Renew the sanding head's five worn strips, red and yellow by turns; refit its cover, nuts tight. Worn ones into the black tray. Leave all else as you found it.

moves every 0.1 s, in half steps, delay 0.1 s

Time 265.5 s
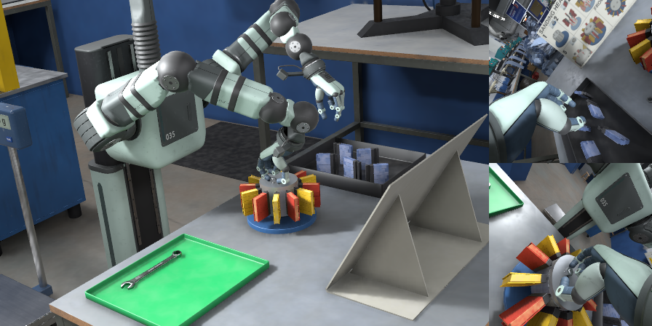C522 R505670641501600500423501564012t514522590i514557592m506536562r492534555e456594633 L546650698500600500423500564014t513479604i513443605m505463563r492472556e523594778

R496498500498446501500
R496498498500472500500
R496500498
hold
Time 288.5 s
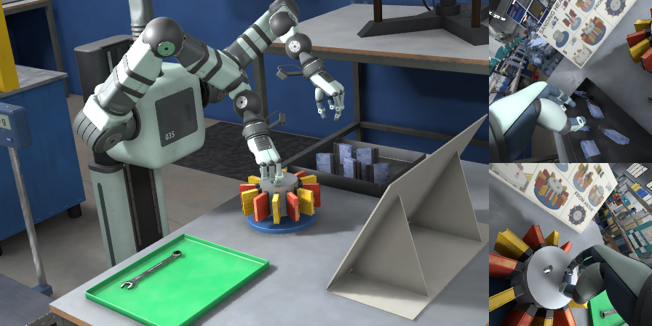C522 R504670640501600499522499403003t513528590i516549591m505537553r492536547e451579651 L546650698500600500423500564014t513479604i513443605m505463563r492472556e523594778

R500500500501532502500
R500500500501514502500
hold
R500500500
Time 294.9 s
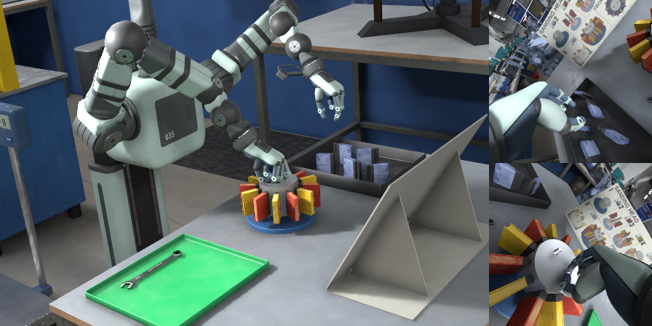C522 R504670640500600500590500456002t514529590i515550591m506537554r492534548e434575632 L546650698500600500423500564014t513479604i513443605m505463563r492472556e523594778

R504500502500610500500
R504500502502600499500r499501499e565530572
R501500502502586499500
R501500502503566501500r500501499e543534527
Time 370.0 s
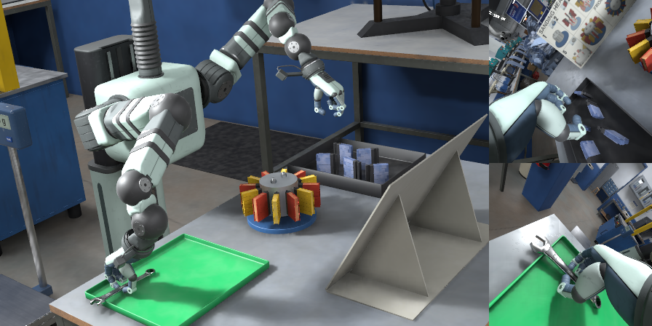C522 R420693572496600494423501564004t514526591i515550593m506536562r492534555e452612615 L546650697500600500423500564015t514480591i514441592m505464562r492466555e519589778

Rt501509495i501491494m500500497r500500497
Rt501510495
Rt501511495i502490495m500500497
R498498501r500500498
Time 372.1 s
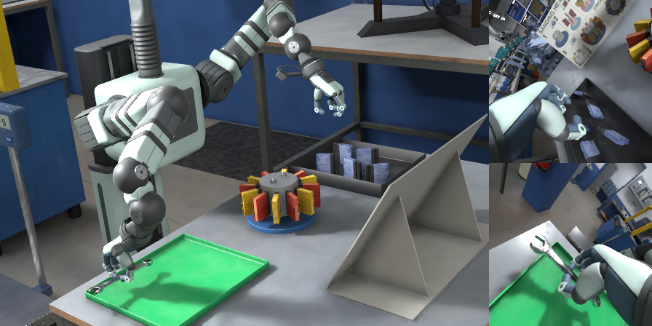C522 R420686572496600494423501564003t514528590i515548591m506538552r492536547e451608616 L546650697500600500423500564015t514480591i514441592m505464562r492466555e519589778

R498414501
R500414504500502500500
R524428518502512499500
R552444533504520500500
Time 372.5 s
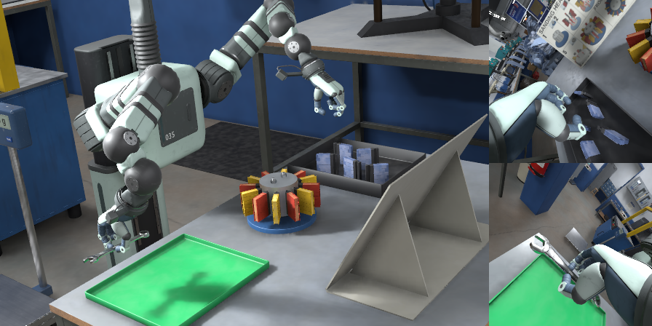C522 R421668573496600494424501566003t514528590i515548591m506538552r492536547e447597619 L546650697500600500423500564015t514480591i514441592m505464562r492466555e519589778

R572462542504526500500
R580476546505528497500
R582484550504530495500
R583488551504532495500
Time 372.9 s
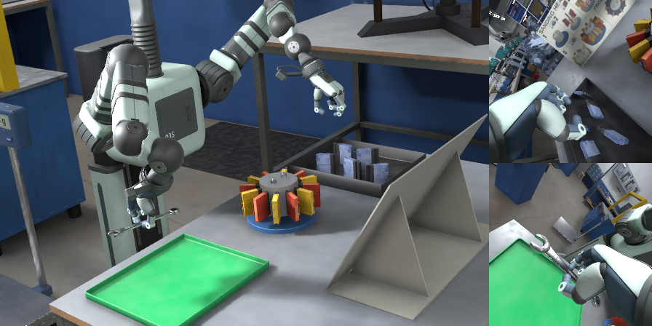C522 R437661582497600498438500579003t514528590i515548591m506538552r492536547e433585618 L546650697500600500423500564015t514480591i514441592m505464562r492466555e519589778

R584492553504532495500
R583494551504530495500
R583494551504530495500
R584496550506530494500
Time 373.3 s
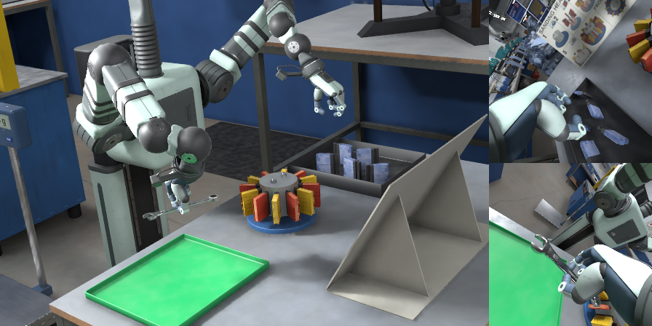C522 R456660592499600501458499591003t514528590i515548591m506538552r492536547e424583615 L546650697500600500423500564015t514480591i514441592m505464562r492466555e519589778

R582498550506530494500
R582498550504532495500
R583498551503532493500
R582498550503530493500
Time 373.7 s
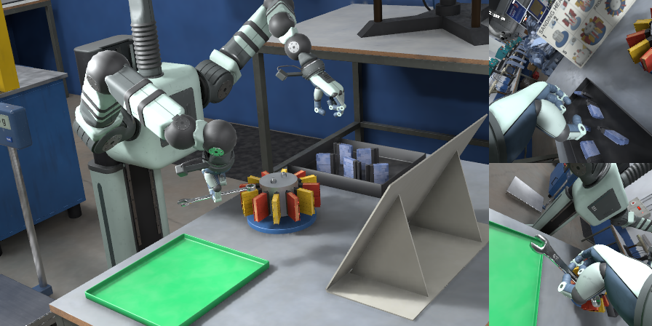C522 R474659603502600503481497598003t514528590i515548591m506538552r492536547e424586612 L546650697500600500423500564015t514480591i514441592m505464562r492466555e519589778

R582498550503530493500
R582498550501530494500
R583500551501530494500t502510496r499501500
R583500551502532492500
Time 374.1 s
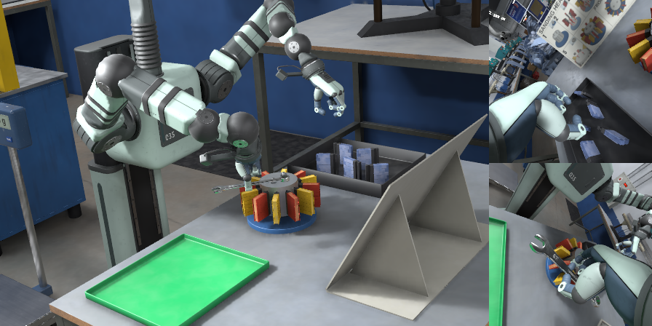C522 R493659614507600503503496600003t514528590i515548591m506538552r492536547e428588612 L546650697500600500423500564015t514480591i514441592m505464562r492466555e519589778

R582500550502532492500
R580502551500530493500
R582504550500530493500
R580508551500530493500e539514516
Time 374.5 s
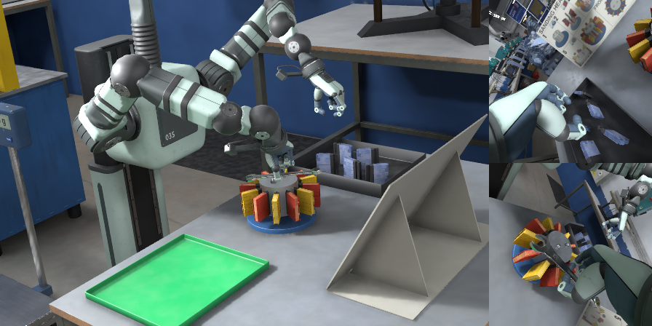C522 R511660624512599502526495597003t515528590i515548591m506538552r491536547e435590615 L546650697500600500423500564015t514480591i514441592m505464562r492466555e519589778

R574518545500528496500
R563524538500524496500
R537520524500514496500
R510510508
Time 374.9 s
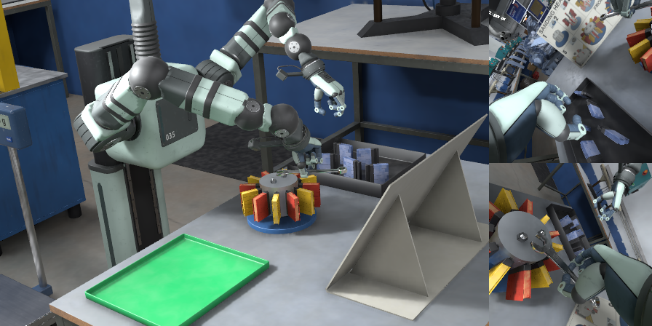C522 R527664633515599499543494590003t515528590i515548591m506538552r491536547e443593619 L546650698500600500423500564015t514480591i514441592m505464562r492466555e519589778

R497502499
hold
hold
hold
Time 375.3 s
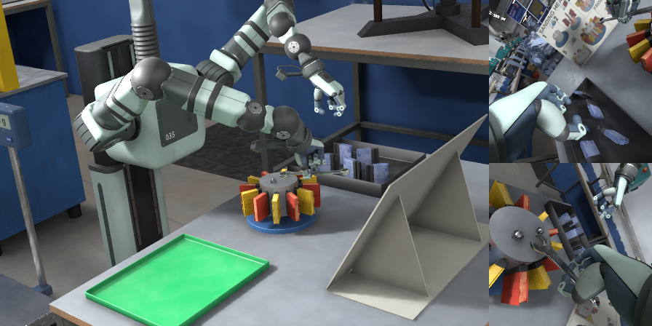C522 R527665634516599499544494590003t515528590i515548591m506538552r491536547e444593620 L546650698500600500423500564015t514480591i514441592m505464562r492466555e519589778

hold
R494506506499492503500
R494512513500484504500
R496518512500482504500
R496522509499486503500
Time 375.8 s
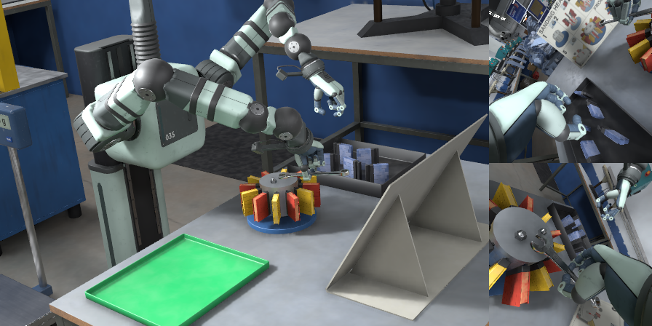C522 R527666635514599500539495592003t515528590i515548591m506538552r491536547e446595620 L546650698500600500423500564015t514480591i514441592m505464562r492466555e519589778

R494518506
R495512503500498500500
hold
hold
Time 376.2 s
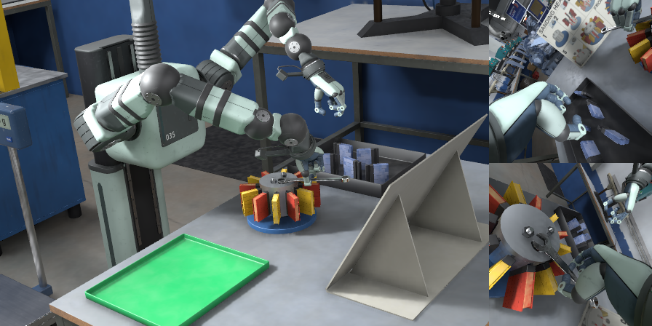C522 R527671636512599501533495594003t515528590i515548591m506538552r491536547e448597620 L546650698500600500423500564015t514480591i514441592m505464562r492466555e519589778

hold
R497498499
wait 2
R493494500498500494500
R490490499497500488500
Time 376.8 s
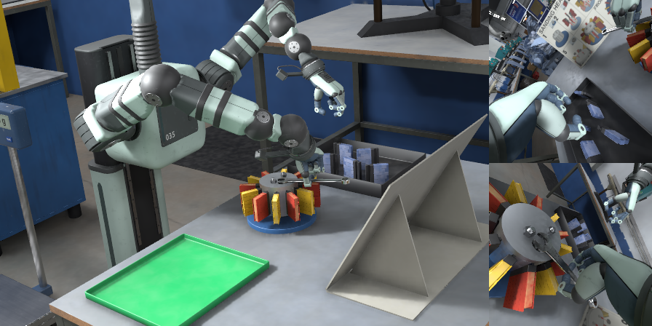C522 R527671636513599501533495594003t515528590i515548591m506538552r491536547e449598620 L546650698500600500423500564015t514480591i514441592m505464562r492466555e519589778

R488490500496500490500
R491496501
R493498500
R496500498
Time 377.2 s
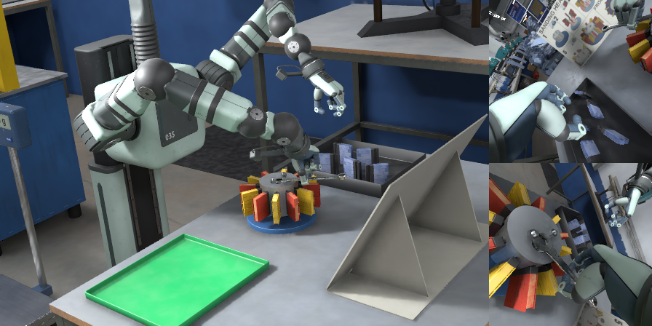C522 R525670636518598499532495594003t515528590i515548591m506538552r491536547e446594620 L546650698500600500423500564015t514480591i514441592m505464562r492466555e519589778

R496498498
R496498500
R495498503
hold
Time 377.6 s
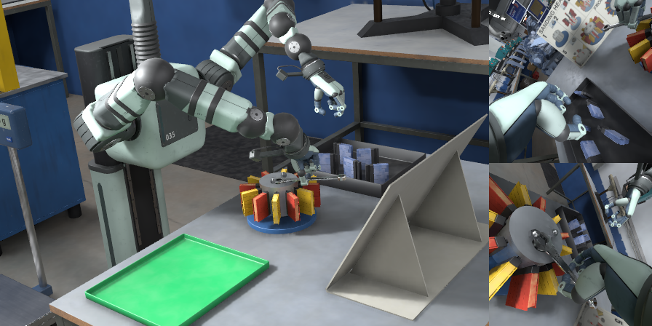C522 R525670636518598499533495594003t515528590i515548591m506538552r491536547e446594620 L546650698500600500423500564015t514480591i514441592m505464562r492466555e519589778

hold
R496498500
R494498499
R493498497
R492498498
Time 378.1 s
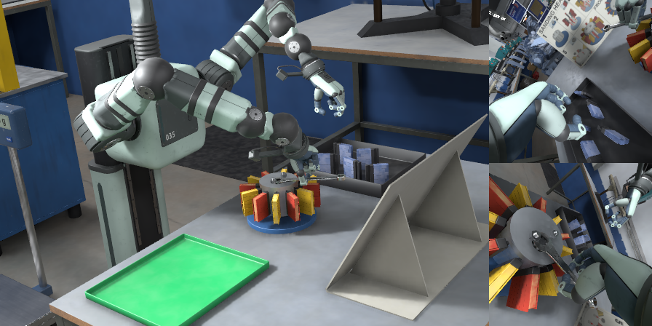C522 R524670636518598499533496594003t515528590i515548591m506538552r491536547e445594620 L546650698500600500423500564015t514480591i514441592m505464562r492466555e519589778

R491498501
R489498502
R488498500
R488498500
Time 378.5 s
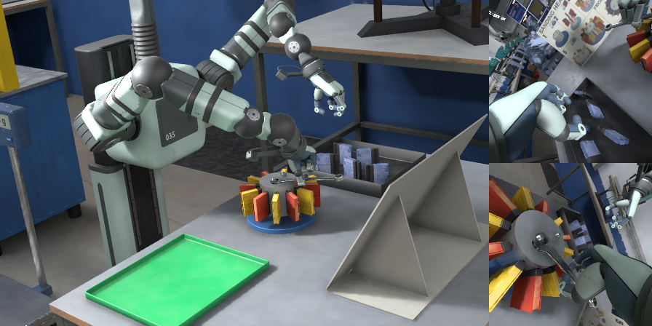C522 R523670636518598499533496594003t515528590i515548591m506538552r491536547e444593620 L546650698500600500423500564015t514480591i514441592m505464562r492466555e519589778

hold
hold
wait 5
R503498501
R507498500
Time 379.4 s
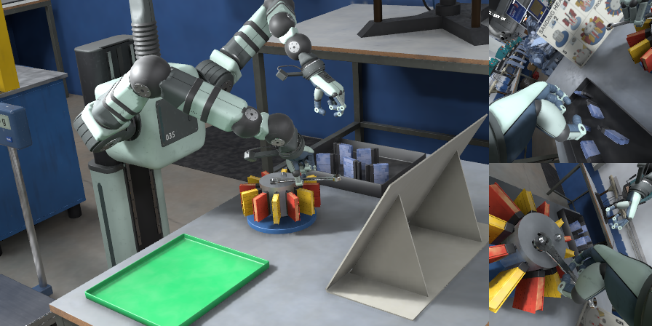C522 R522670636518598499533495594003t515528590i515548591m506538552r491536547e444592620 L546650698500600500423500564015t514480591i514441592m505464562r492466555e519589778

R512496500
R509496499
R506498501
R501498502
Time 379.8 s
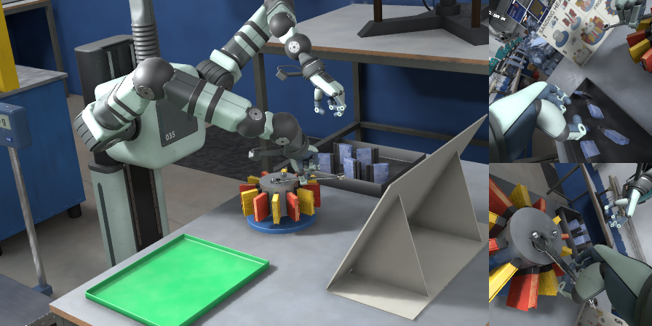C522 R525669636518598499533495594003t515528590i515548591m506538552r491536547e445594620 L546650698500600500423500564015t514480591i514441592m505464562r492466555e519589778

hold
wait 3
R500498500
R503498501
R504500500501500502500
